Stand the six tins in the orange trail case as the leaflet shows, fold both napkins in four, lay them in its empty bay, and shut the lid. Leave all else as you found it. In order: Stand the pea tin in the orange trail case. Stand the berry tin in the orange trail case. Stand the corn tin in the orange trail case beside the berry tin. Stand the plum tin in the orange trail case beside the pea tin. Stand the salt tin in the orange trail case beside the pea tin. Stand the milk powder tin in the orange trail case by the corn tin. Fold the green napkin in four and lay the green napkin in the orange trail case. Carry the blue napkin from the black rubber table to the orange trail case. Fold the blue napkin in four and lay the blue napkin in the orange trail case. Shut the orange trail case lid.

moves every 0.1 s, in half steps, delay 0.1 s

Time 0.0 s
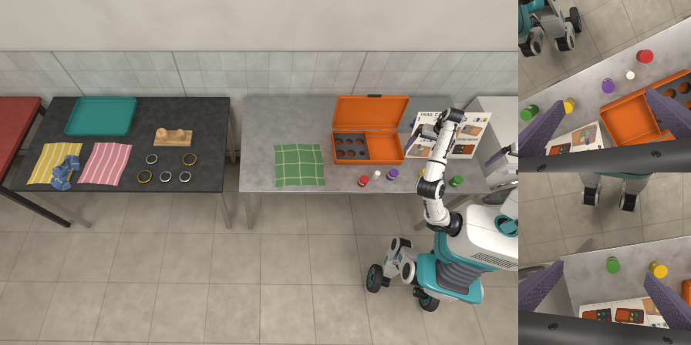C561 R796801416500600500405500532128e834754355 L696790433500600500405500532128e672758372

hold
R500496500 L500496500
R500486500e500486500 L500486500e500486500
R500474500e500472500 L500474500e498472499
R500464500e500462500 L500462500e500462500
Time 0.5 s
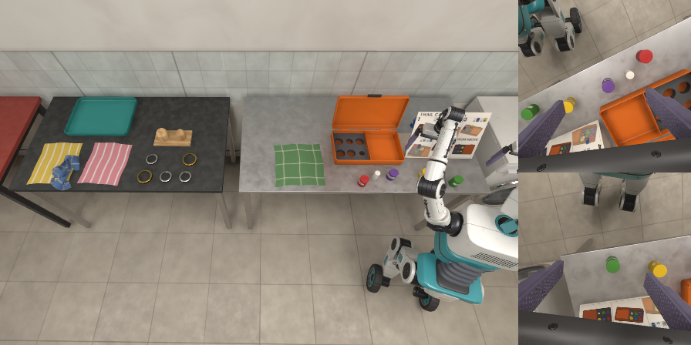C561 R796799417500600500405500532128e834753355 L696787433500600500405500532128e673757372

R500454500e499460502 L500454500e504458502
R500450500e497460501 L500450500e504456502
R500452500e497460501 L500452500e504458502
R500458500e500460500 L500458500e502458501
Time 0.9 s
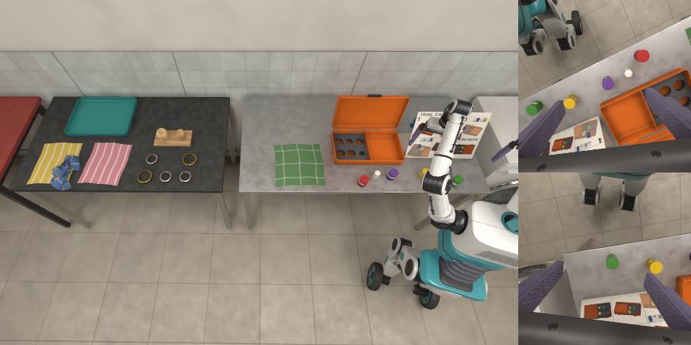C561 R796789416500600500405500532128e834744355 L696777433500600500405500532128e673748372

R500460500e500460500 L500460500e500460500
R500460500e500460500 L500460500e500460500
R500460500e500460500 L500460500e500460500
R500460500e500460500 L500462500e500460500
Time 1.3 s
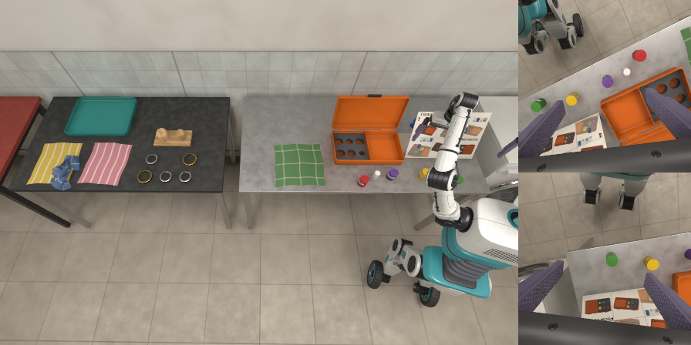C561 R796779416500600500405500532128e834735356 L696768433500600500405500532128e673739372

R500462500e500460500 L500462500e498460499
R500462500e500460500 L500462500e498460499
R500462500e500460500 L500462500e498460499
R500462500e500460500 L500462500e498460499
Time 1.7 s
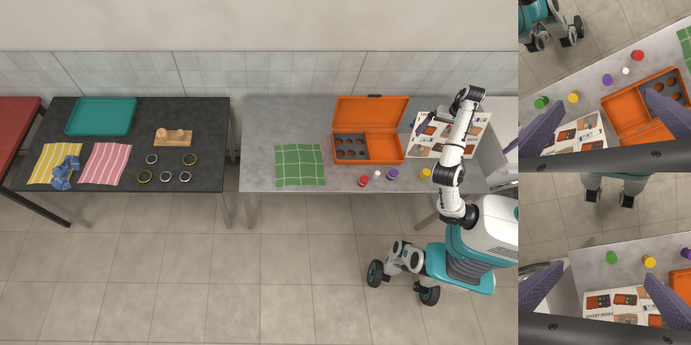C561 R796771416500600500405500532128e834726356 L696759433500600500405500532128e673730372

R500464500e503460499 L500462500e498462499
R500470500e504460497 L500470500e494464499
R500484500e503472499 L500484500e493476496
hold
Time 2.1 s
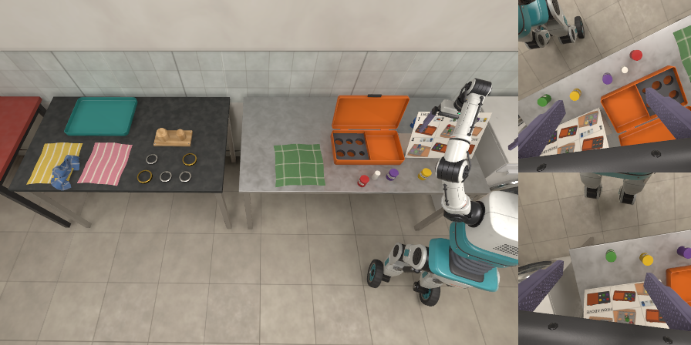C561 R796764416500600500405500532128e834717355 L696752433500600500405500532128e673721372

hold
hold
hold
hold
R497500501
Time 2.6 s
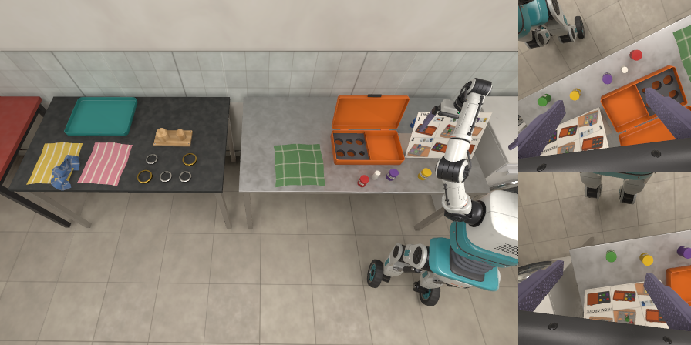C561 R796764416500600500405500532128e834716355 L696752433500600500405500532128e672720372

R494504503501500503500
R487508507501500507500
R481514510501500510500
R475520512500500513500
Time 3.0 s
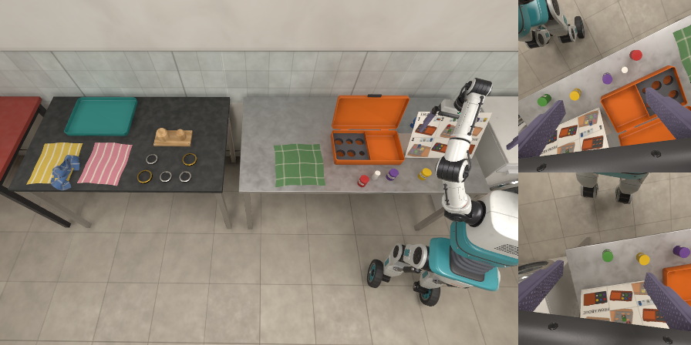C561 R794765418497600500405497532128e835716356 L696752433500600500405500532128e672720372

R467522514500500516500e508504507
R458526518502500522500e508504507
R451528519503502524500e513508509
R448530520501504528500e518510512
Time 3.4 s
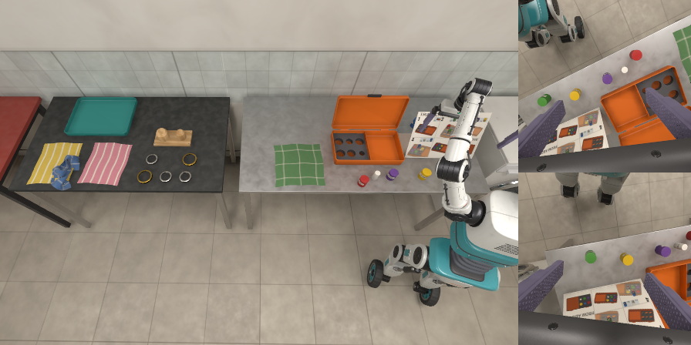C561 R786771421483599501407483532128e837718358 L696752433500600500405500532128e672720372

R441530521501504532500e521512516
R436528522500508534500e523514517
R433526523501512537500e523516517
R432522525499514540500e525518516
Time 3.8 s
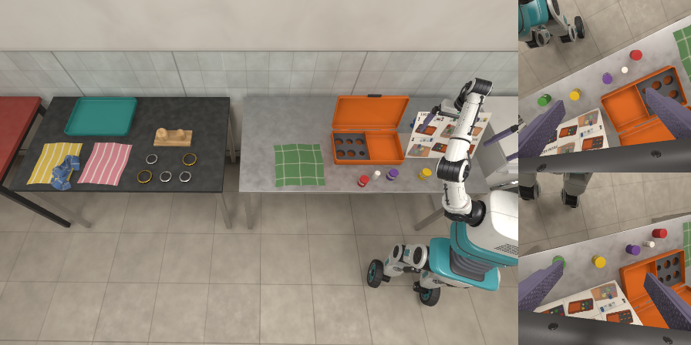C561 R772777426460592503415462537128e841720361 L696752434500600500405500532128e672720372

R434520526498518542500e526520519
R436516529495522543500e528520520
R441512534493526542500e530524521
R448512538492532544500e530526521
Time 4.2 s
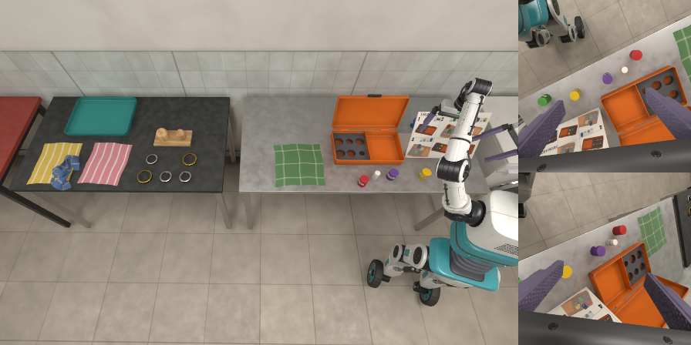C561 R758781432435575508437440549128e846725365 L696752433500600500405500532128e672720372

R459512542491536543500e532528517
R473514547487540541500e532530520
R486518551485546540500e532532520
R500528555483550536500
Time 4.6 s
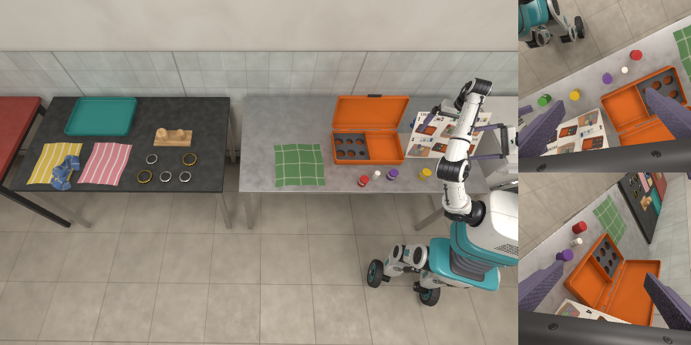C561 R750784442419553524475431568128e852731370 L696752433500600500405500532128e672720372

R518540555479552530500
R534552550477554526500
R550566545475558521500
R564580537474560515500e526534512
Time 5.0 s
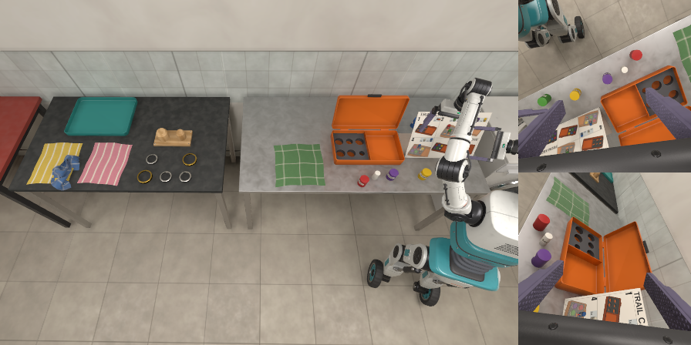C561 R755795453423541549520442579128e859739374 L696752434500600500405500532128e672720372

R576592527470562513500e526540514
R589604516463564510500e525540513
R602608505458570511500e518538512
R611616492449580515500e514536512
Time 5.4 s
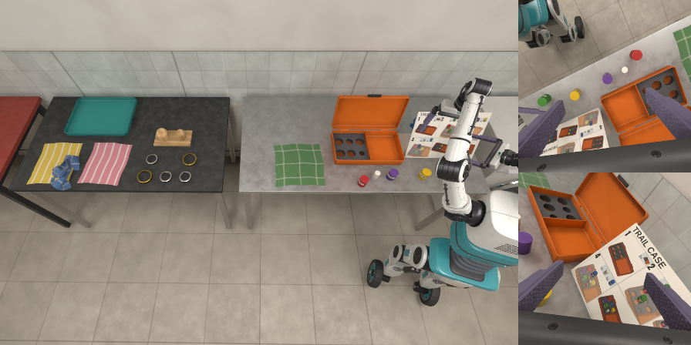C561 R773815458448550569562466571128e865748377 L696752434500600500405500532128e672720372

R614616482438594526500e508536515
R605606477436604534500e498534520
R581586476442604539500e491528520 L500500500
R554564477450598541500e488522518
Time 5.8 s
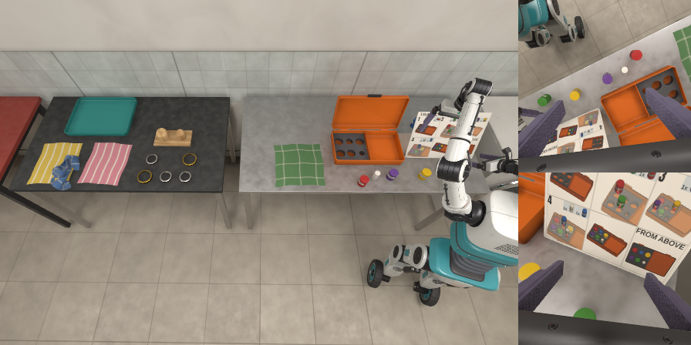C561 R796839453484575565598507516128e868756380 L696752433500600500405500532128e672720372

R535546478458592541500e487518516
R520534476464588537500e485516515
R509528475466582534500e485514515
R499520477469576533500e486514513
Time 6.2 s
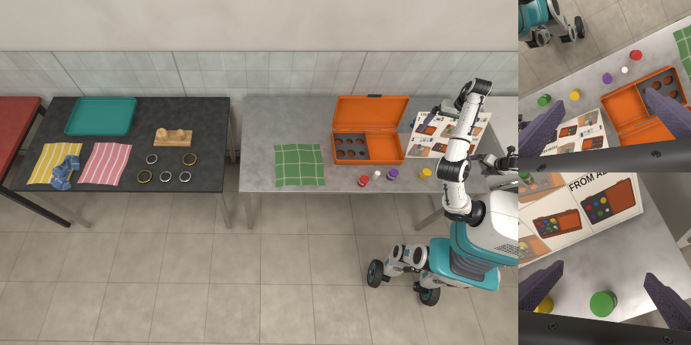C561 R803849448497589545578530445128e866761383 L696752433500600500405500532128e672720372

R492516477470572529500e487512511
R487512477472568526500e487512511
R485508478474562522500e490512510
R483504477476554519500e491512509
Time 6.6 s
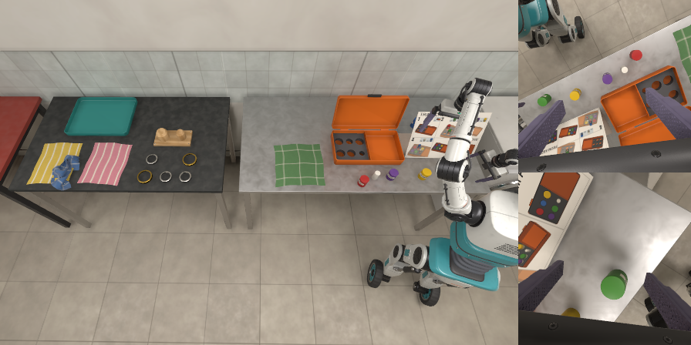C561 R801853443496597525530525408128e863764386 L696752433500600500405500532128e672720372

R482502479478548515500e492510507
R483500482479544514500e492508507
R483500484482538513500e495506504
R484498487485530510500
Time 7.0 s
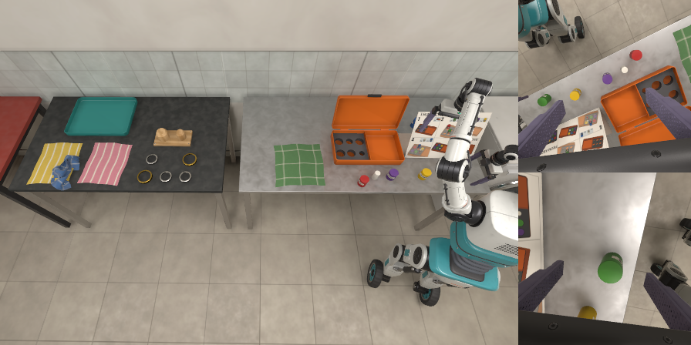C561 R797853439491599511492510401128e861766388 L696752433500600500405500532128e672720372

R488498489487524507500
R490498493491518504500
R494498494494510503500
R497500496496504503500
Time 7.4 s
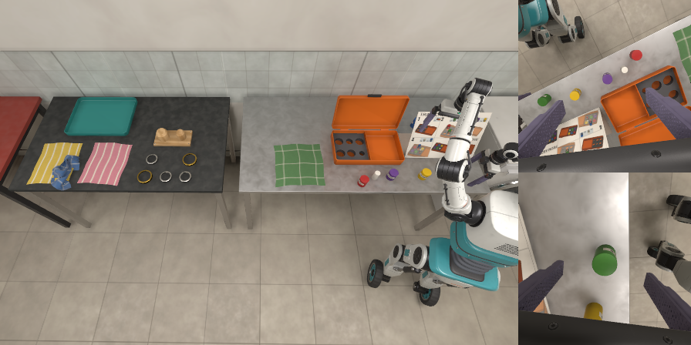C561 R794852436487599505475501403128e861767388 L696752433500600500405500532128e672720372

R498500499
hold
R500500500
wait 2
L496502500
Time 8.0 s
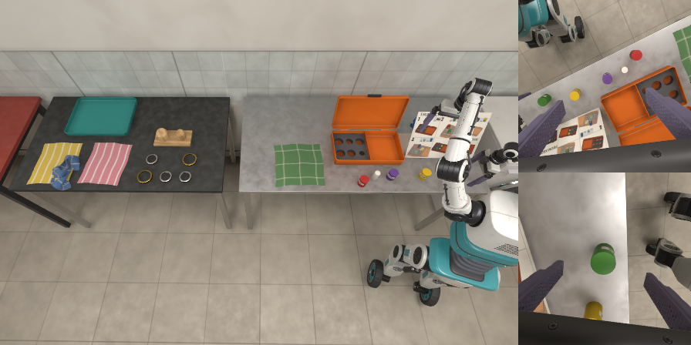C561 R794852436486599504474500403128e861768389 L696752433500600500405500532128e672720372

L489506499
L480510496501498498500
L471516495502498496500
L463522493500498496500e470518484
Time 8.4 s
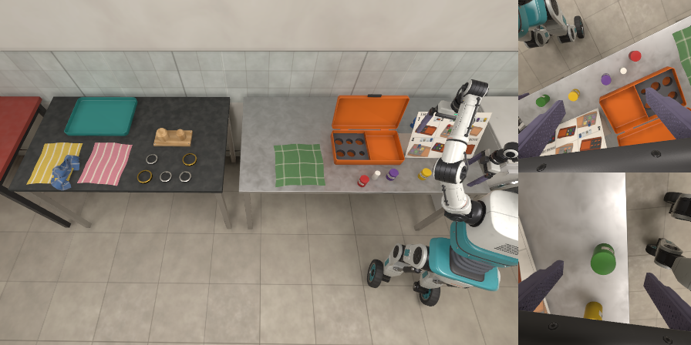C561 R794852436486599504474500403128e861768389 L693754433501600501405501531128e670721371

L459530492500500496500e467522482
L455536491501500494500e460530481
L453546490499500493500e456538481
L453556490499502493500e450544482
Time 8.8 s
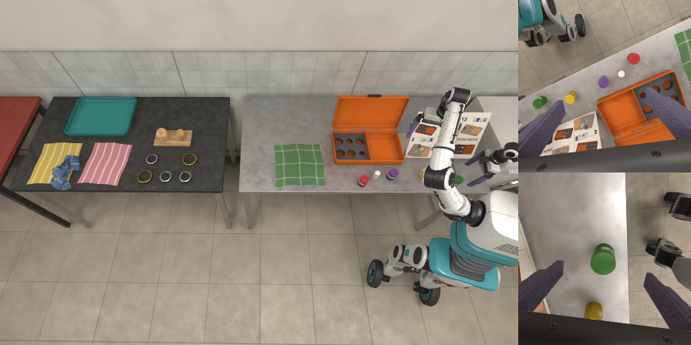C561 R794853436486599504474500403128e861768388 L684761431506600501405505531128e662727367

L457564491499506493500e448552483
L466572491499510490500e449560486
L476582494499514490500
L490588497500518491500
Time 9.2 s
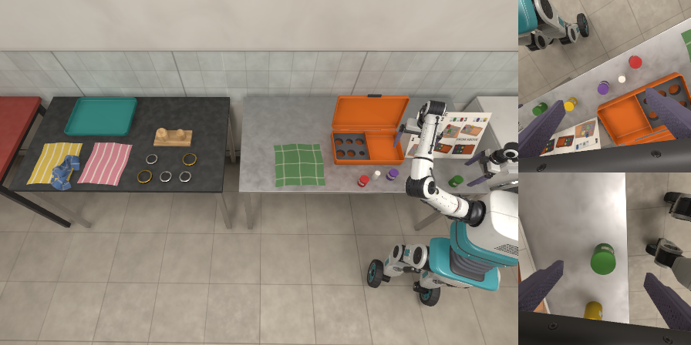C561 R794852436486599504474500403128e861768389 L675776429513599500408512536128e651738363

L504592500501522489500
L520594504501528489500e462582516
L540594510503534490500e467586528
L558590515506536489500e475586539
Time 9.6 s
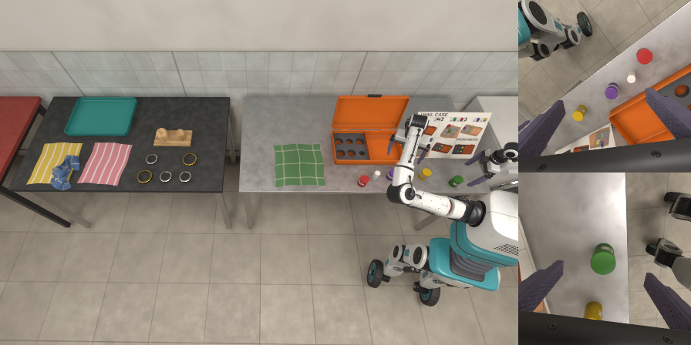C561 R794852436486599504474500403128e861768388 L678797430521598498417519553128e641756364

L570584522506534485500e484582546
L577576530505530482500e493572551
L580570532503526481500e500564555
L586562530503526481500e507554558
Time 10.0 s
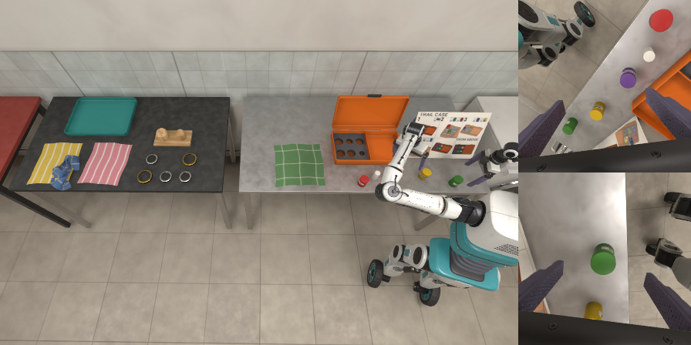C561 R794852436486599504474500403128e861768388 L693815435531595495436525573128e638773374

L592556527504528484500e514542562
L596550524505528487500
Re498500499 L596546520506528489500e525526563
L594542515507528490500e528516563
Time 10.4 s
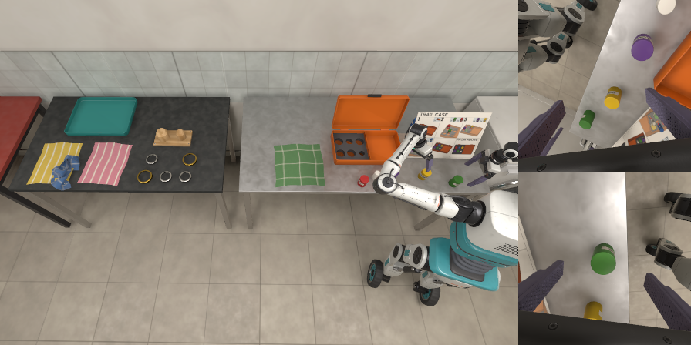C561 R794852436486599504474500403128e861767388 L714827441540591490456529585128e641784389

Re500500500 L591538513508528493500e531504560
L583540506508528498500e532498558
Re501498498 L571536507509526500500e535490553
Re501498498 L564534503508524502500e535482549
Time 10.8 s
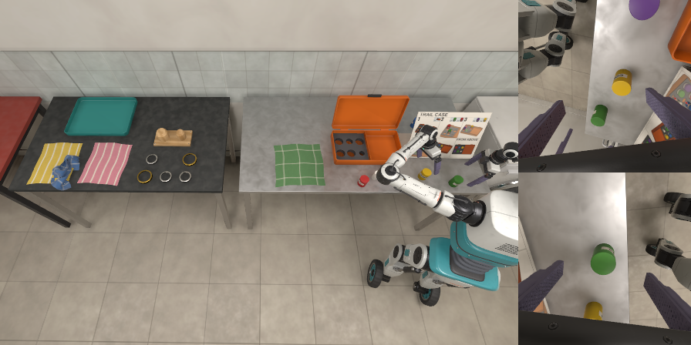C561 R794852436486599504474500403128e861767389 L733836443540590486477525594128e648786402

L555532503511522506500e536476542
L546532502512522507500e537476541
L537528504511522508500e534472534
L529528505511520508500e534464530
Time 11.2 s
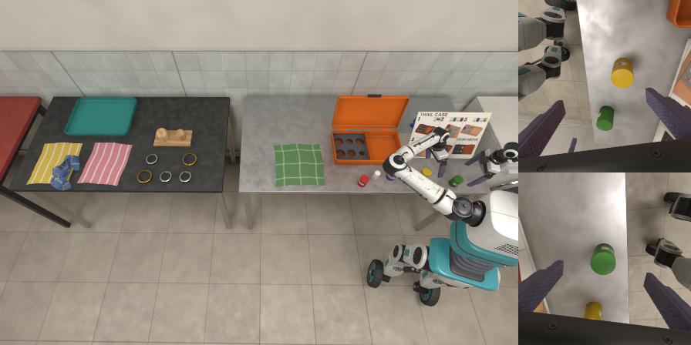C561 R794852436486599504474500403128e860767388 L745843443534593486493517598128e657781413

L521526507511516508500e532466524
L513522509510516510500e530466521
L506520510510514510500e529468518
L501518512510512510500e525470513
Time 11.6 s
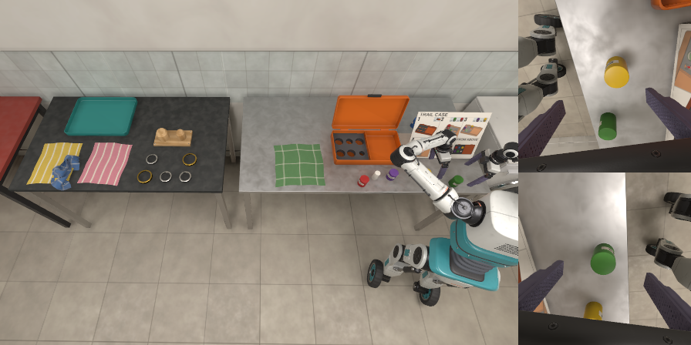C561 R794852436486599504474500403128e860767388 L749848445525596490506509599128e664774419

L498514512510510510500e522472510
L496512512509510509500e519472506
L494508511508508507500e514476503
L493506510506506506500e512478502
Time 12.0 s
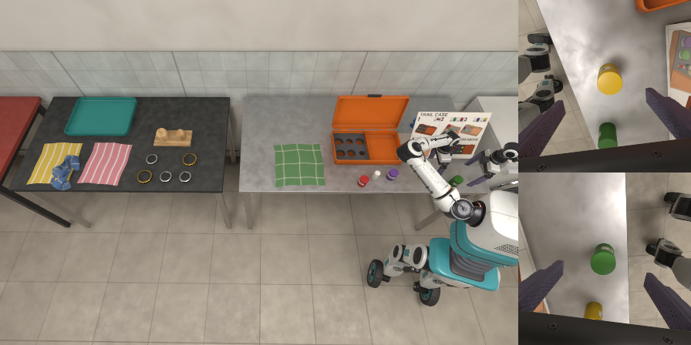C561 R794853436486599504474500403128e860767388 L748852448517598495513503599128e669767421

L493506508504504505500e512482502
L497504505504502505500
L498500504
hold
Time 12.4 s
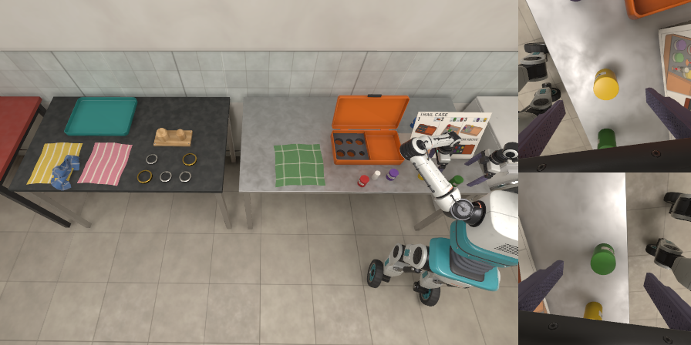C561 R794853436486599504474500403128e860767388 L747852449514599498516500599128e672764422

hold
hold
R499516502500500500484 L503518499500500500484
R496536503500500500460 L504536500500500500460e503528511
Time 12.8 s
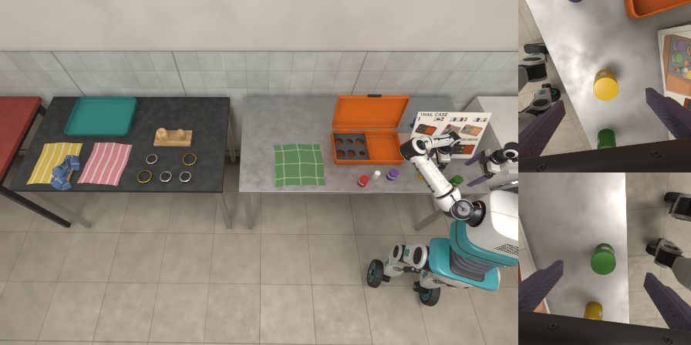C561 R794853436486599504474500403128e861767388 L747853449514599498515500599128e672764422

R491556504500500500460 L505554503500500500460
R490564506500500500460 L505566503500500500460
R491566504500500500466 L506566501
R494558503500500500484e485528510 L509558500500500500467e509540514
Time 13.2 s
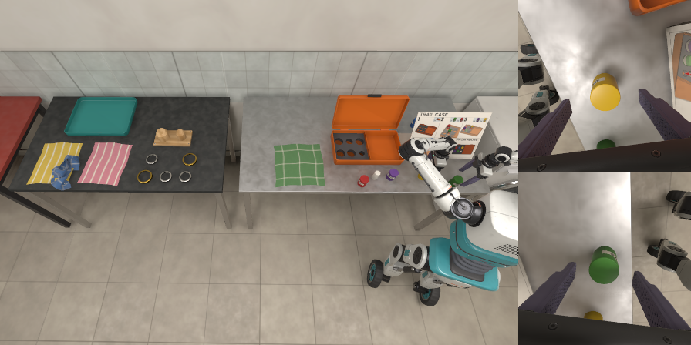C561 R792865437486599503474500403079e858774391 L748865449513599498516500599096e674770425

R495548502 L507546499
R495536502 L503536499
R496520498 L502520501
R500506500
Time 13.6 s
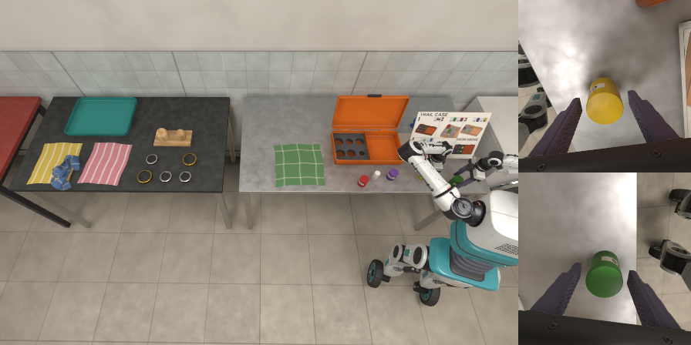C561 R791875437486599503475499403073e856779393 L749875449513599497516500599074e676776427

L500500500
R500500500500500500472 L500500500500500500471
hold
hold
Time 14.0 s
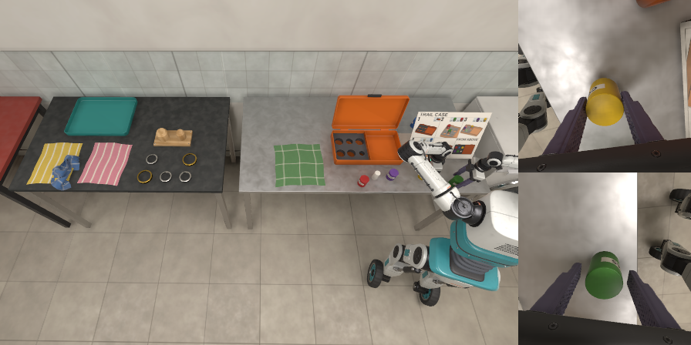C561 R791875437486599503475500403073e856780393 L749875450513599498516500599051e676777427

hold
hold
L500498500500500500492
R500496500
R500482500500500500492 L500488500
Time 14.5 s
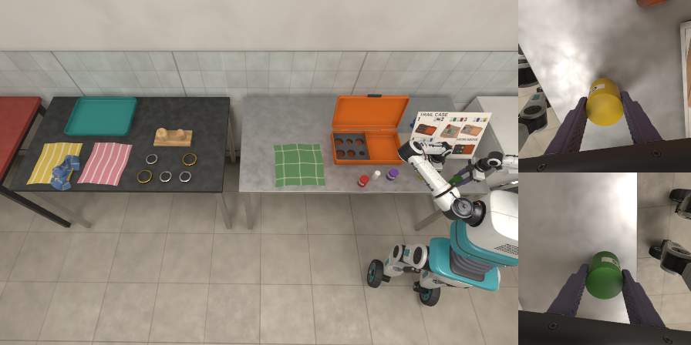C561 R791875437486599503475500403051e855780393 L749875449513599498516500599050e676777427

R501462503 L500476500
R498440504 L500466500
R494424506500502500500e498456495 L499460502
R493432510500512500500 L496452503
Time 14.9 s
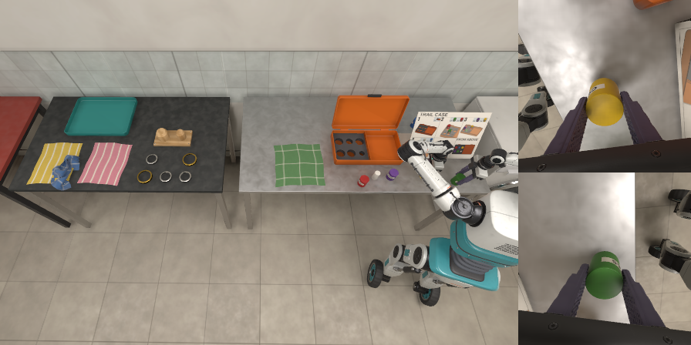C561 R791867438486599503474500403051e856776392 L749870450513599498516500599050e675775427

R489448512500520500500 L494446503
R488464514500528500500 L485446510500504500500
R489472517500532500500 L478446515500508500500e483480484
R488476518500534500500 L469450520500512500500
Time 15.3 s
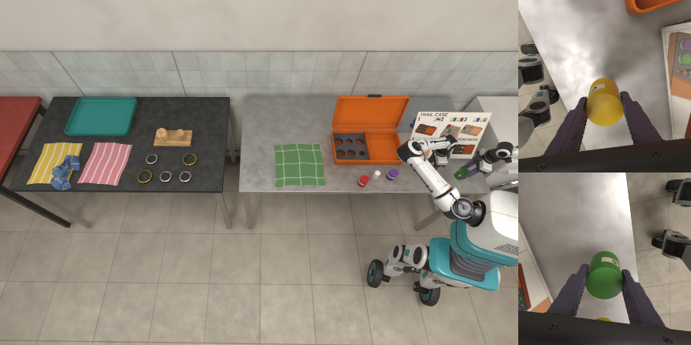C561 R789855440487599505461500408050e854769392 L748859451514599498517500599050e672772424

R485476519500534500500 L466454520500512500500
R485478519500532500500e475482505 L464458524500512500500
R485478519500532500500e473480504 L464462524500512500500
R487478520500532500500 L470470522500510500500
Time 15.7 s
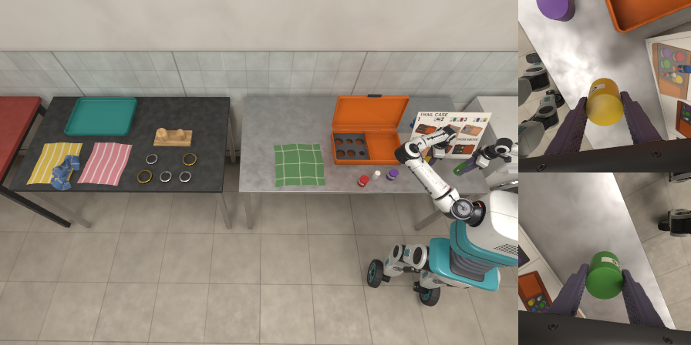C561 R786850444489599508439500421050e850766392 L741849455514599497526500597050e667769420

R487482516500528500500 L475476516499508502500
R491486513503522499500 L479480514499508502500
R495490509502514501500 L483484511500506500500
R497494505500506500500 L490490506
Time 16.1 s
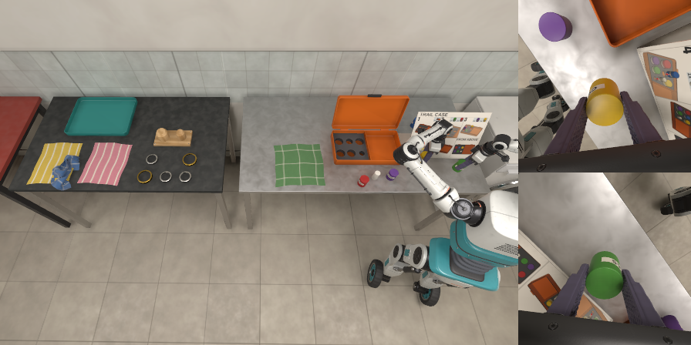C561 R783846448491599511424500435050e845763393 L735843459513599495532500595050e665769419

hold
R500500500500500500500
hold
R500500500 B499500501
